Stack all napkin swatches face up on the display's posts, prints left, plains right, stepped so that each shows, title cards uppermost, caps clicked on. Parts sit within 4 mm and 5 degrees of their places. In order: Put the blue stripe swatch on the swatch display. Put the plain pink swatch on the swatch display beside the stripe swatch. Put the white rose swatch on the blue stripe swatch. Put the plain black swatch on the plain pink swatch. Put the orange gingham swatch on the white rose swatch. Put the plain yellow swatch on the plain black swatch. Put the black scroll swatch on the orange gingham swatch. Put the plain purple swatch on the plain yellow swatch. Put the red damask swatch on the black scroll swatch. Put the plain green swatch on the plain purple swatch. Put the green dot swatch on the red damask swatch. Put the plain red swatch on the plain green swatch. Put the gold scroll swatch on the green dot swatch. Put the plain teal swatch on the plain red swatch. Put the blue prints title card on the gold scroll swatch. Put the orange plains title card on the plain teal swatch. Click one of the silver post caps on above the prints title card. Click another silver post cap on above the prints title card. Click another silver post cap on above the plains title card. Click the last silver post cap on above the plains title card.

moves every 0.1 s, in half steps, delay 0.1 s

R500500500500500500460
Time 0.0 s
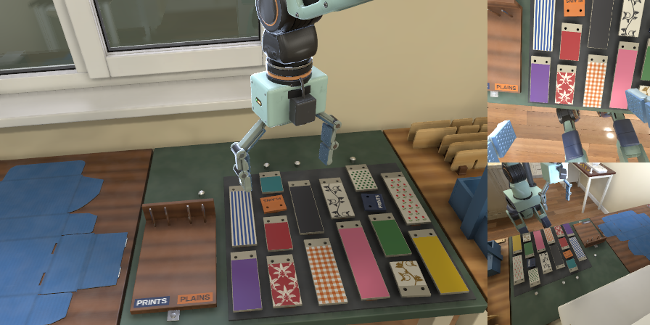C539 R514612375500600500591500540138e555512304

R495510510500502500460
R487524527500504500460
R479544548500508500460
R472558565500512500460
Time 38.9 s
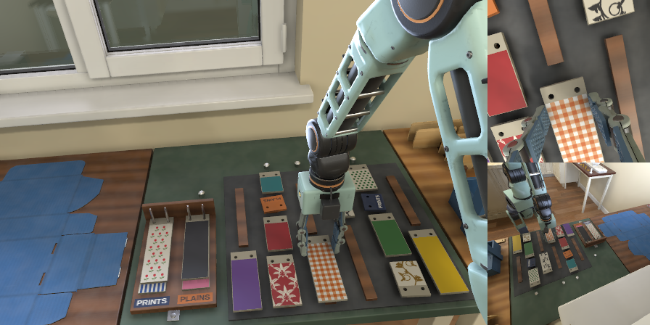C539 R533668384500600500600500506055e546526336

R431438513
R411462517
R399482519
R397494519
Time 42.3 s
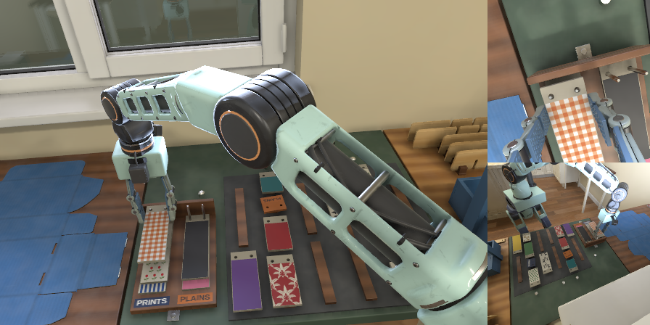C539 R444661403501600500600499508055e503564344

R500538500
R500530500
R500516500501500502513
R500506500
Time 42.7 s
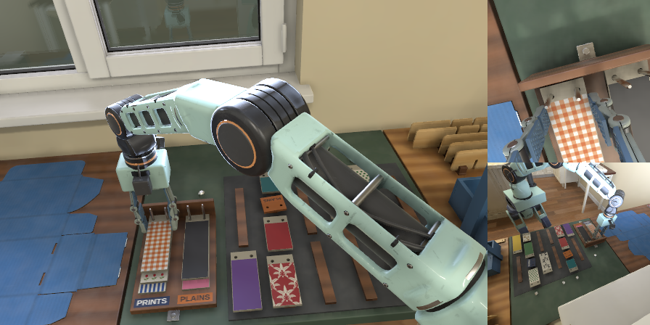C539 R444668403501600500600499508055e502568345

hold
hold
R500494500
R500470500
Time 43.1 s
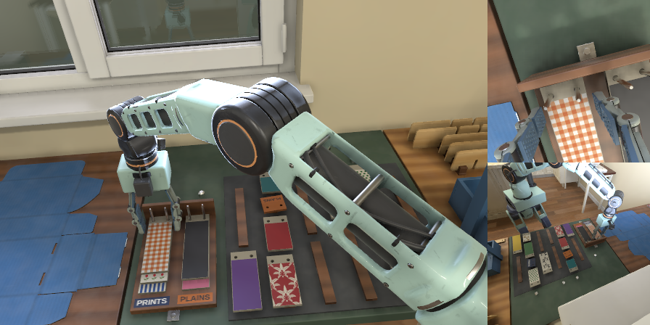C539 R444669403500600500600500508068e502568345

R500442500
R502414499
R512406498499500498492
R545434496
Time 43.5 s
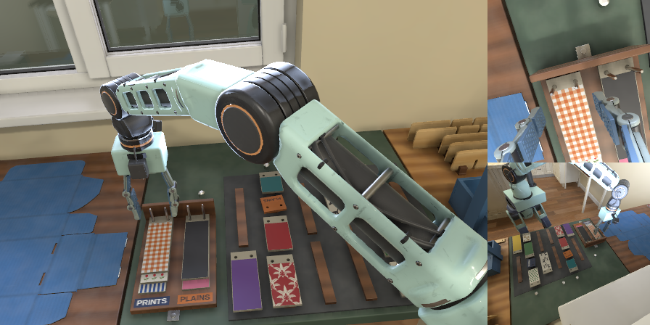C539 R444654403500600501600500508068e504562343

R582474493
R604500491
R607508488
R607514488
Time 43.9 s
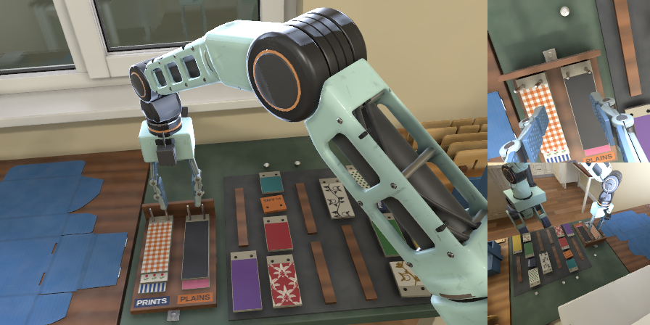C539 R462649401500600500600500508060e514547340

R610514489
R610514489
R608512489
R606512492
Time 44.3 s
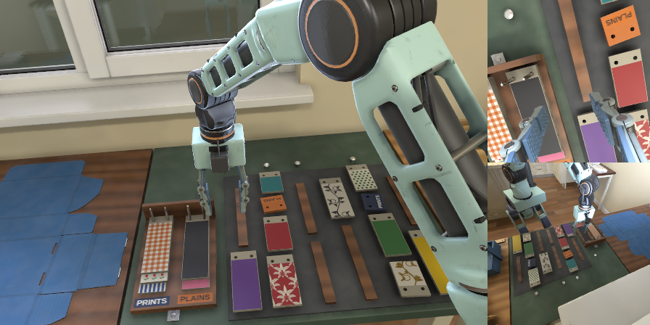C539 R486652399500600500600500507060e526535337

R608514491
R610514489
R608514489
R608514491
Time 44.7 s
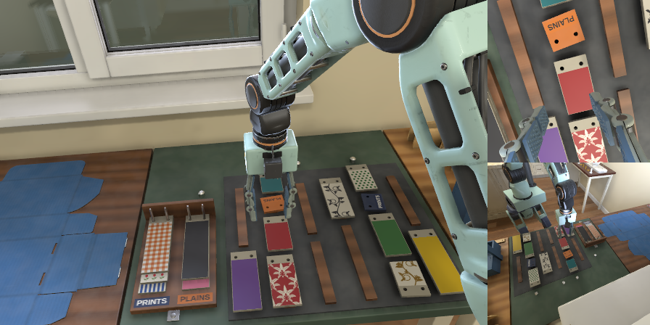C539 R511655396500600500600500507060e537528335

R608512491
R608512489
R608514489
R608514489
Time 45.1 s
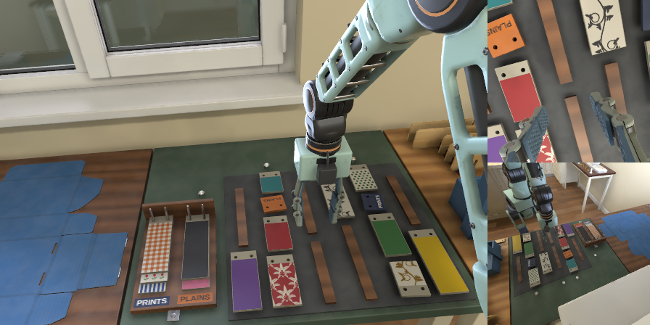C539 R535658394500600500600500507060e547525334

R608512491500502500500
R610512491
R610514491
R610514489
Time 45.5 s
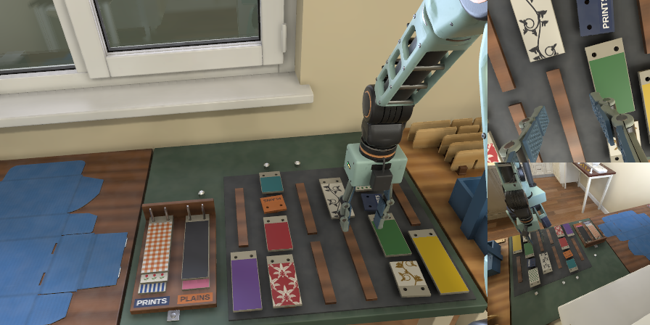C539 R559661392499600500600501507060e558523335

R608514489
R608514489
R600516492
R578518495501500497500
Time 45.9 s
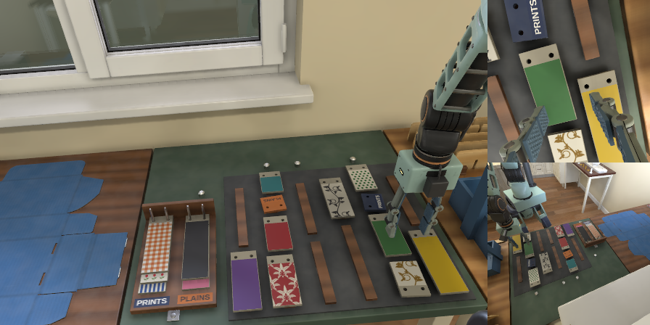C539 R583664389499600500600501506060e568524336

R551518497
R526512496
hold
hold
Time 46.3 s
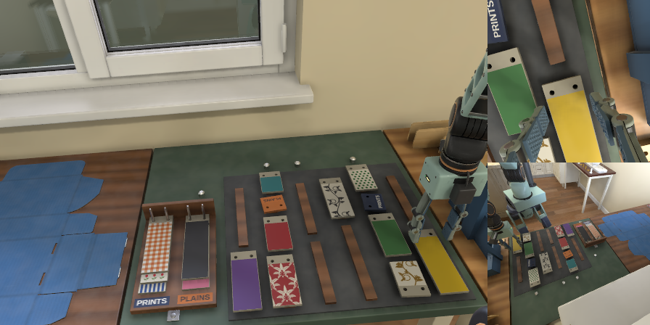C539 R592667388500600500600500507060e574526339

hold
R500506500500500500504
R500514500
R500520500
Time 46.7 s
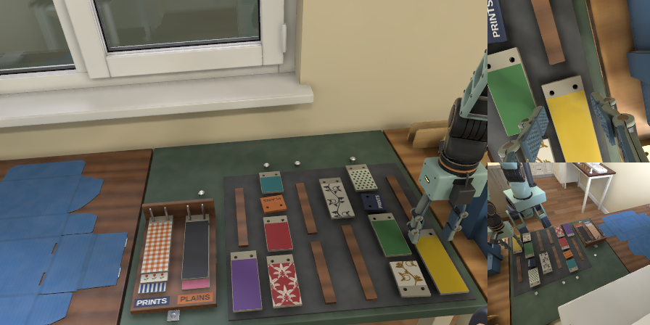C539 R592668388500600500600500507064e574526339

R498520501
R498514501
R500510500
hold
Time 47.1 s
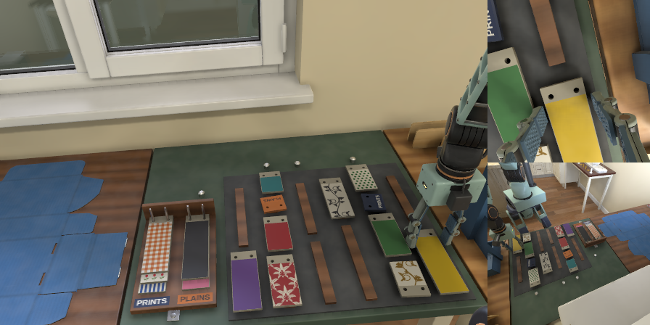C539 R592671388500600500600500507064e575528342

hold
hold
R500500500500500500482
hold
hold
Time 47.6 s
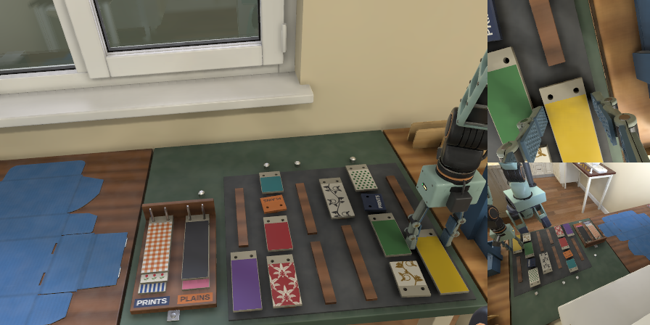C539 R592672388500600500600500507062e575529342

hold
hold
hold
R498486501
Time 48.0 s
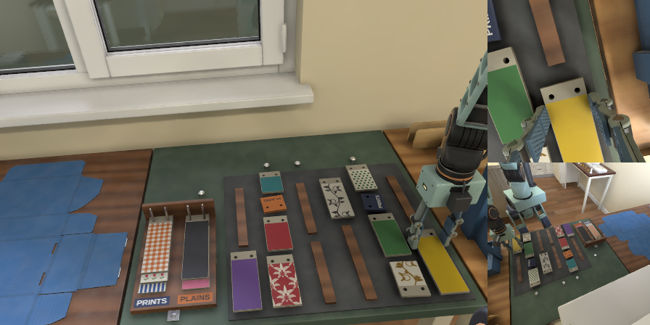C539 R592672388500600500600500507055e575529342

R494464500
R475446501
R447438506
R421448510
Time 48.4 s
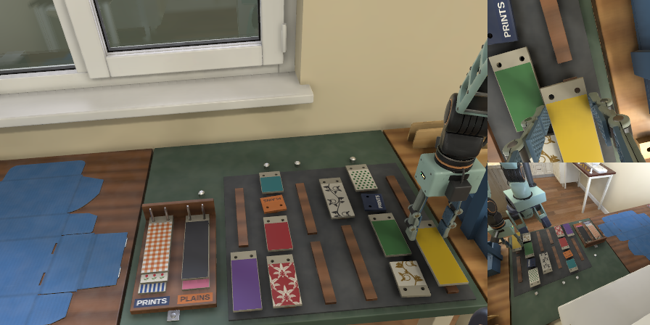C539 R588663389500600501600500506055e573525337

R407472512
R399488513
R395494514
R397496513
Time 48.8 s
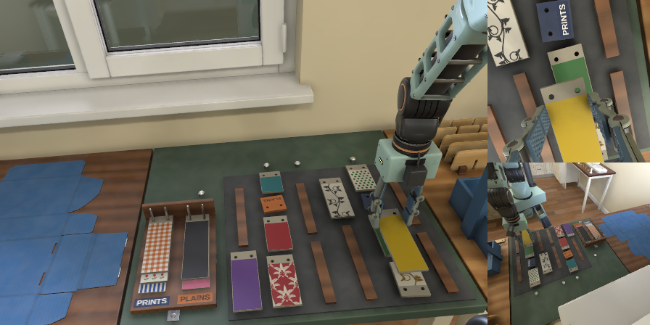C539 R567657391500600500600500506055e563522332

R397498513
R397498511
R397498513
R395498514
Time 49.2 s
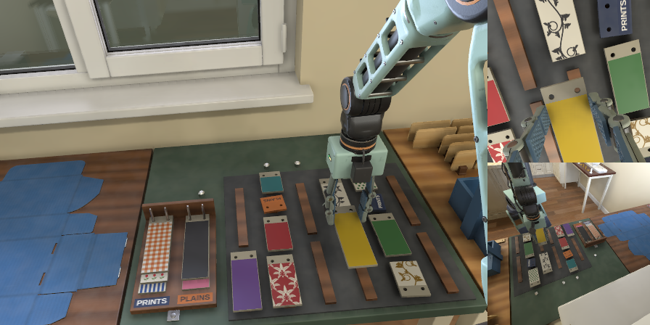C539 R545657394501600500600499506055e554523333

R397498513
R397496511
R397496511
R397498513500498500500
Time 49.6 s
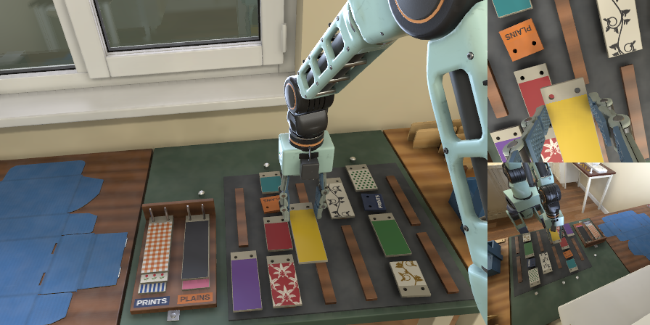C539 R522656397500600500600500507055e544526335

R397498513
R397498513
R399496513501500502500
R399496513
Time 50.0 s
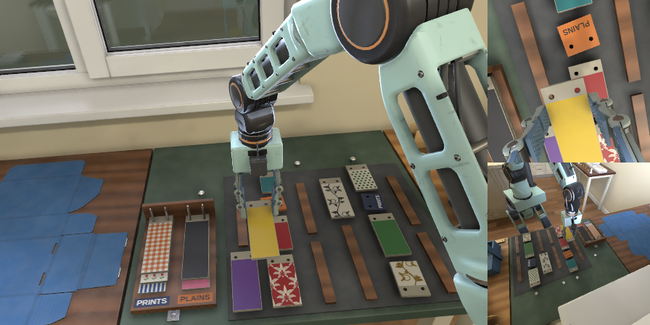C539 R499655400501600500600499507055e533532338

R397496513
R397498513
R399500513
R418504511
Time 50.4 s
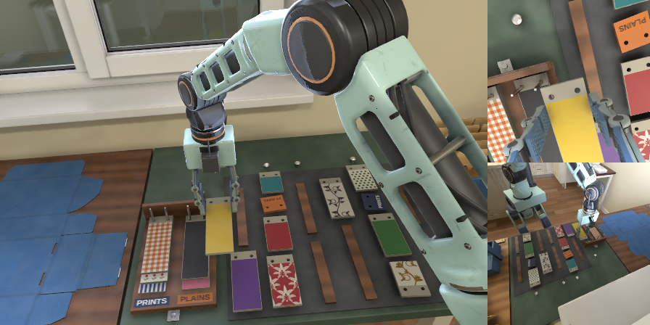C539 R476655403501600500600499507055e522540341

R442510508
R468510506
R488506502
R498500501
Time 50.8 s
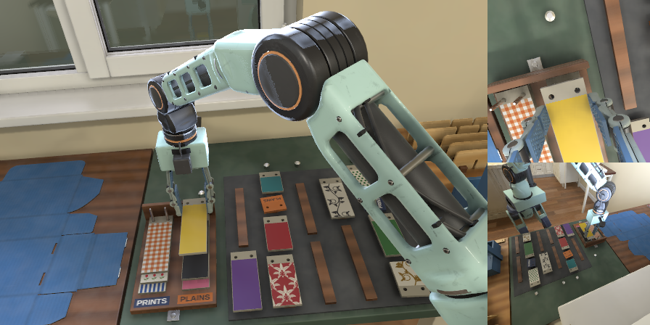C539 R465657405501600500600499508055e515548343

hold
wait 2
R501502502
R501504502
R500508500
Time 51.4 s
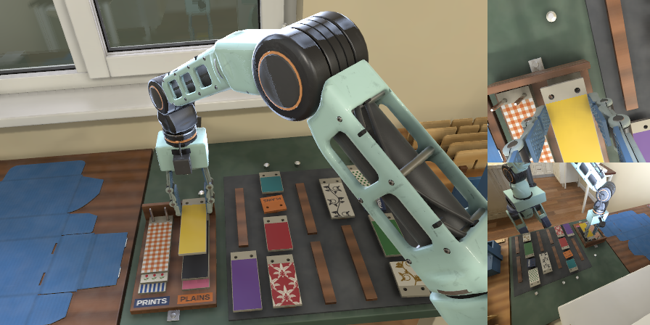C539 R465657405500600500600500508055e515549343

R500510500
R500510500
hold
hold
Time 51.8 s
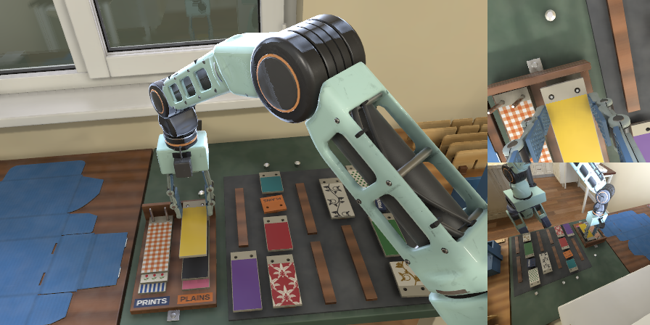C539 R465659405500600500600500508055e515549344

hold
R500512500
R500528500
R500538500
R500538500
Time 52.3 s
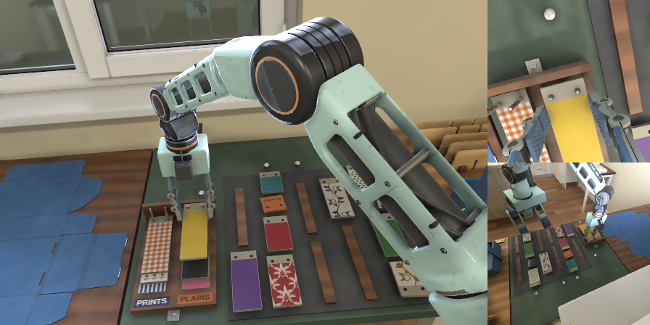C539 R465662405500600500600500508055e514551344

R500530500
R500516500500500500513
R500506500
hold
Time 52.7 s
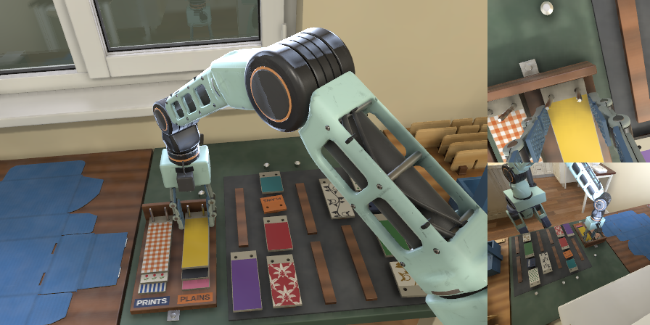C539 R465668405500600500600499508055e513554346

hold
R500496500
R500478500
R500454500
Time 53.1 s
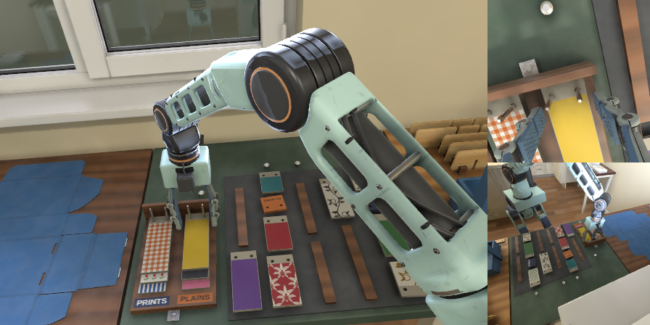C539 R465668405500600500600499508068e513554346

R502426499
R509414501
R538438513
R567476527498500501500
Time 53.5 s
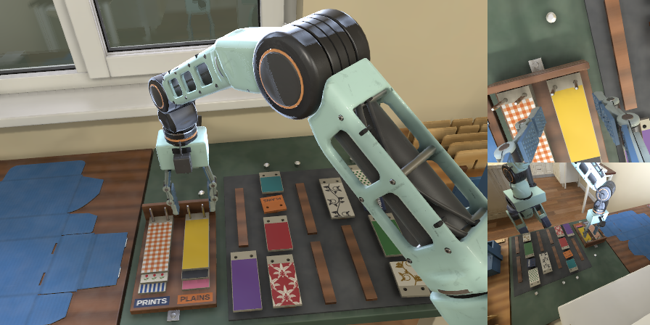C539 R466654405500600501600500508068e516547342

R586502534
R590514533
R592518532
R592520534
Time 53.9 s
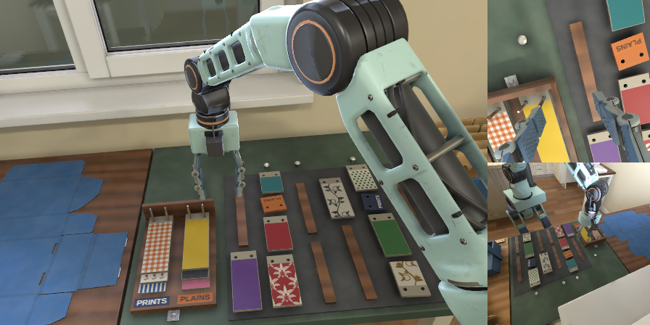C539 R483652411500600500600500508068e525542345

R593518536
R593518536
R592518534
R592520534
